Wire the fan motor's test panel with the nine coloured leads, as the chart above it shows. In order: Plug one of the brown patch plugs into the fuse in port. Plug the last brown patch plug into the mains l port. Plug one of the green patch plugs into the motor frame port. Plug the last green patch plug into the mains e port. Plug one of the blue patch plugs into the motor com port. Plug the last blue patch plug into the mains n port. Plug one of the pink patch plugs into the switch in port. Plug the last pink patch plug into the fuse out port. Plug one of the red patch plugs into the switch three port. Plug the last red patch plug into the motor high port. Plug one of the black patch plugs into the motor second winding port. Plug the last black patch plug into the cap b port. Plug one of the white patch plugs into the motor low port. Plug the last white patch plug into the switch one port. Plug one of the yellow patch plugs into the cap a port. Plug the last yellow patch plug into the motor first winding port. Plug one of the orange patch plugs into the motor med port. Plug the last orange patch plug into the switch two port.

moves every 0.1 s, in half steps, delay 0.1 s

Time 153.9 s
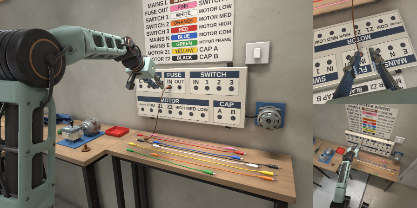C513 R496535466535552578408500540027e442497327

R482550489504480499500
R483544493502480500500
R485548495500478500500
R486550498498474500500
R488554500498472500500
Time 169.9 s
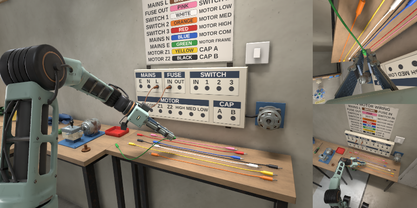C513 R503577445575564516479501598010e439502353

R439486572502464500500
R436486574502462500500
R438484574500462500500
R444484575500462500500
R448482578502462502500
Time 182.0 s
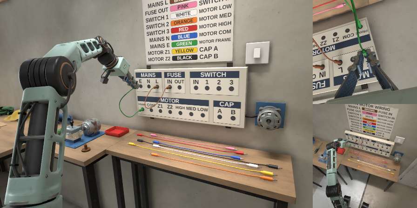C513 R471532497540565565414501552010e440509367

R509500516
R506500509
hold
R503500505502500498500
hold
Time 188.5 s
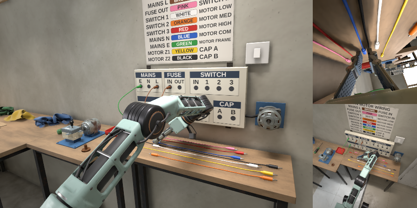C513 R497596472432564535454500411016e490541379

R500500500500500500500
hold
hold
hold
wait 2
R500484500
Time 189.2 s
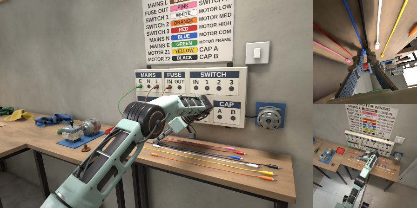C513 R497596472432564535454500411010e490541379

R500468500
R500462500
R500470500
R500482500
hold
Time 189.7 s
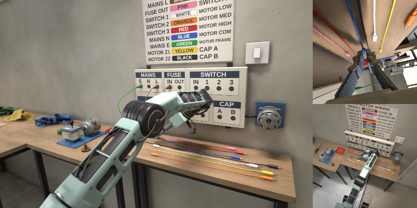C513 R497588472432564535454500411010e489540379

hold
hold
R485490483500508500500e473448479
R467476466500518500500
R450460449500526498500
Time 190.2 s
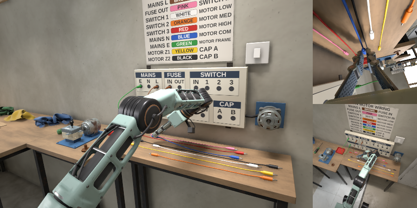C513 R493586469434564540448500415010e484529374

R443458441498528498500
R431454441496530497500
R424450446493530495500
R421442462491530494500
R425434479491530494500
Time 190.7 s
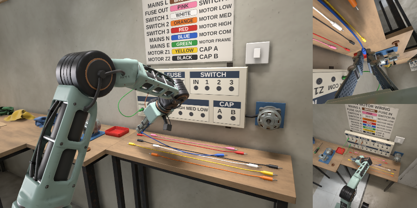C513 R475573455451567555426500433010e460503348

R424426493491528494500
R429422502491528494500
R435420511490530496500
R440416518492532497500
R449420522492534497500
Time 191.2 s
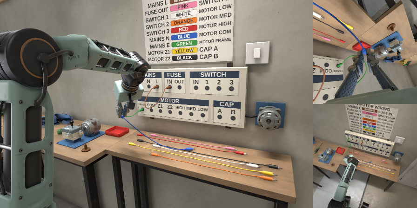C513 R457552456471574561410500457010e445497332

R460428519494534499500
R477440516494536501500
R494456511496536499500
R515476509498538500500
R533496506500538502500
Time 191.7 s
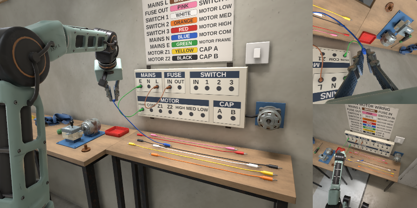C513 R452538460493578563401500489010e442497331

R551520509500536502500
R562536517502536500500
R565550532506536499500
R565556544511536498500
R563560560513534496500
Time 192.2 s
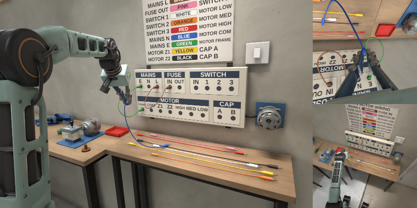C513 R469548467515575565403500522010e443498335

R557560567513532496500
R550560574515532495500
R540552574515528495500
R529542564511522494500
R522530549509516495500
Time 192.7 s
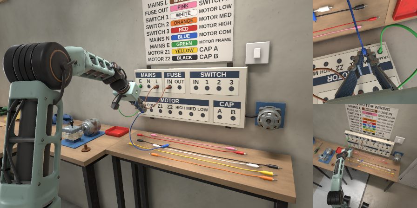C513 R481562485535567566412500547010e444503353

R510514524
R505504507502502498500
hold
hold
hold
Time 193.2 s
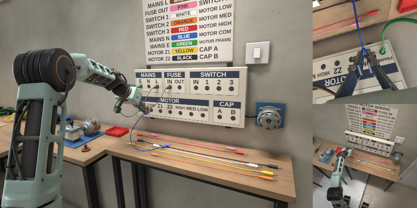C513 R483564488538564566414500550010e443504356

R500500500
R500500502
R503494507498498500500
R506492513498496498500
R510496514
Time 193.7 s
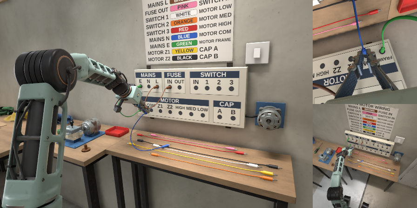C513 R483563490538565566413501549010e444504358

R508502514500498500500
R508500514
R508500514
hold
hold
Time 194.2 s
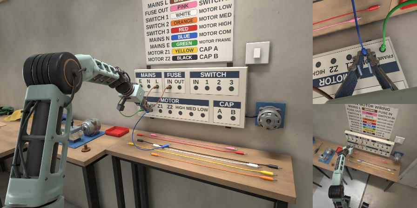C513 R485563492537565566413501549010e445506360

hold
hold
R508502514502500498500
R514502525
R517500529504500499500
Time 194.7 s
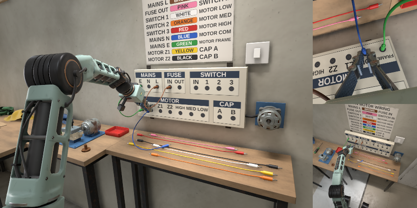C513 R486563494538565566413501549010e445507362

R519500532507500497500
hold
hold
R505500509502496498500
R500500500500496500500
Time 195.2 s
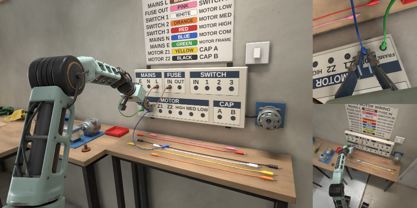C513 R487563495538564567413501549010e445507363

R498500498
hold
hold
R498500500498500500510
R500500500
hold
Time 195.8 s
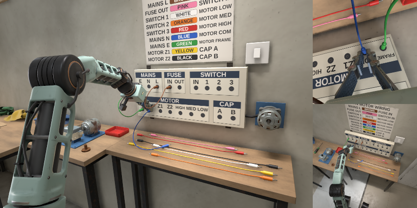C513 R486563495538564567413501548017e445507363

hold
R497494491
R489480480
R479470460500506502497
R472474442500514502500
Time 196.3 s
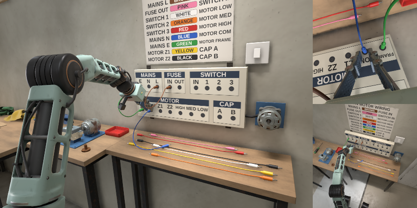C513 R485560492538564566413501549020e444505358

R470488430500522500500
R476504429500530500500
R487520433500534502500
R501532437498536500500
R515542440498536500500
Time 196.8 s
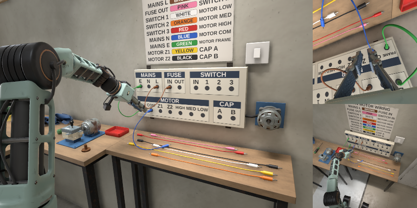C513 R479560474552565556427500569017e437501348

R528550446500536500500
R544554455500536502500
R553558465498536502500
R560556472498534500500
R565554477500534500500
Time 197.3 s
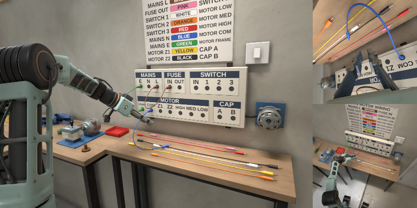C513 R491575460569565533457500590017e435503354

R560544484500530500500
R544532490500522500500
R525518494500512498500
R513506496
hold
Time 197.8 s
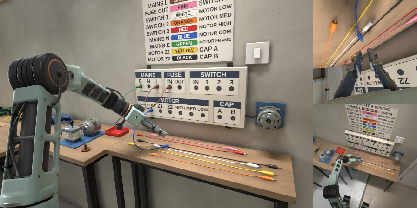C513 R502583458574564521473500596017e436507362

hold
hold
R502526500
R504548499
R504552501
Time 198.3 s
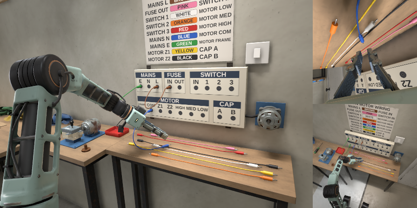C513 R502588457574564521473500596017e435508364

R500540500
R500534500
R500528498
R500518498
hold
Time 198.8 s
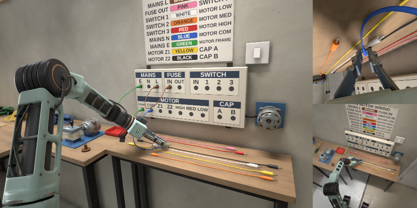C513 R502596457574564521473500596017e434510367

hold
hold
R502498502
R504496503
hold
hold
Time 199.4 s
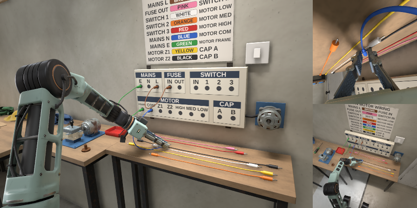C513 R503596458574564521473500596017e435510367

R500500500500500500482
hold
hold
hold
hold
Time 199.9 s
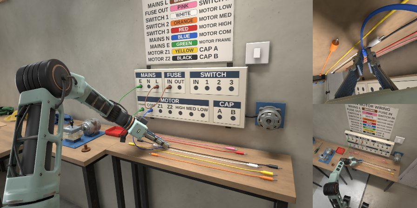C513 R503596458574564521473500596010e435510367

hold
hold
hold
R500482500
R500466500
R500464500
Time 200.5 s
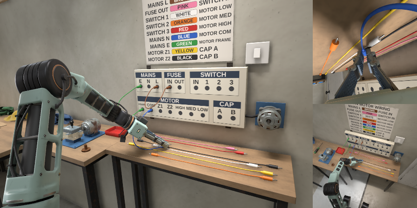C513 R503593458574564521472500596010e435509366

R502472500
R502484500
R500494500
hold
hold
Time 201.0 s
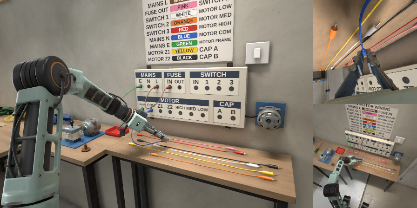C513 R503588458574564521472500596010e435508364

R482482511500492500500
R462462522500482500500
R442442530500474500500
R435434537500470500500
R432426543500468500500
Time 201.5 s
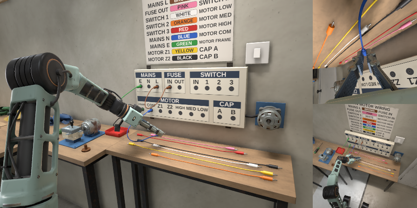C513 R494579463570564532459500591010e435505358

R435422545500468500500
R449418548500468500500
R463412550502468500500
R479406551502466500500
R493402552500466500500
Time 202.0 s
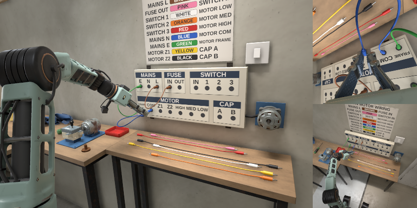C513 R480557476557564551434500575010e437502353

R505404550500466500500
R510412548500466500500
R510430538502472498500
R507450528502480498500
R504474513502490498500
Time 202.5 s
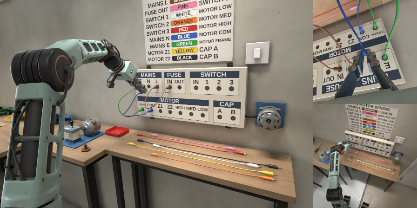C513 R481535488541565565415500553010e443504357

R501492504500496500500
hold
hold
hold
hold
R502500502498500502500
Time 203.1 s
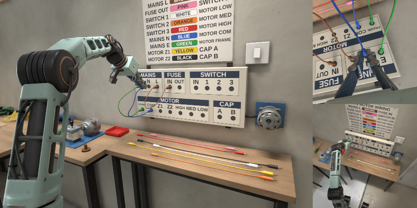C513 R481532489539564566414500551010e444504357

R503498505493500503500
R505498507491500505500
R503498507491500505500
R503498505493500505500
R503498505493500505500
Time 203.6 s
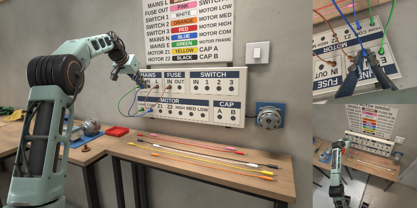C513 R482532490536570562414500550010e446508364

R503498507491500503500
R503500509491498503500
R506504511495500503500
R510504512
R510504514500500500500
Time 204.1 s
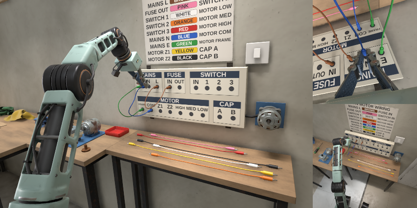C513 R483532493534575557414500550010e448513372

R508502512
R505500507
hold
hold
hold
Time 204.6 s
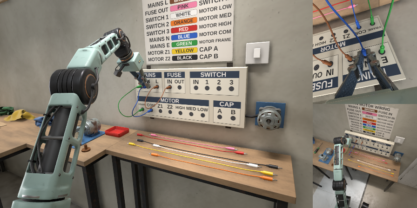C513 R484532494533575557413500550010e449515374

R510500512502500498500
R514500523
R518500527504502499500
R518500527505502497500
R516500525
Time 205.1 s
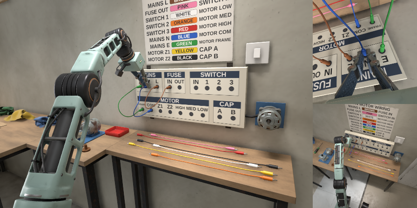C513 R485532496533575557414500550010e450519379

hold
R510500514505500497500
R503500505502500498500
R503500505
R503500505
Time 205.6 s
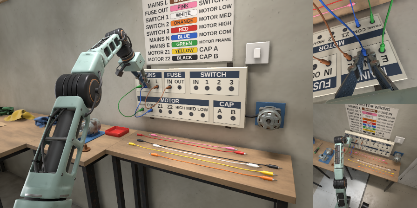C513 R485532496534575557414500550010e449518378

hold
hold
R502500502
R500500502500500500510
R500500500500500500506
hold
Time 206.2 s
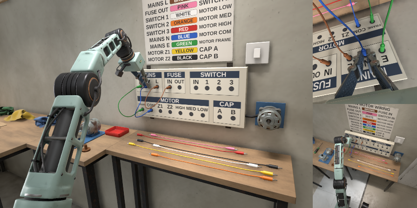C513 R485532496534575557413500550019e449518378

hold
R498502500
R490506488
R482512473
R480510466
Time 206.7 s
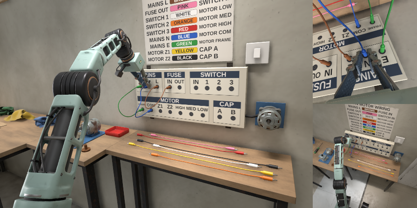C513 R484533495534575557414500550016e448513372

R483510471
R489506484
hold
R500502500
hold
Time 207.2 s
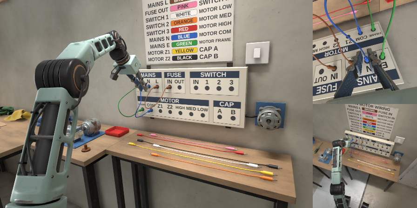C513 R481535489534574558414500550016e446509366

hold
R500500500498498500492
hold
R500500500500500500500
hold
R503500505
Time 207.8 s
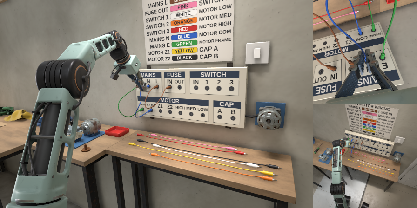C513 R481535489534575557413501550007e446509367

R508500514502500500500
R511500520
R514500525502500498500
R516502527
hold
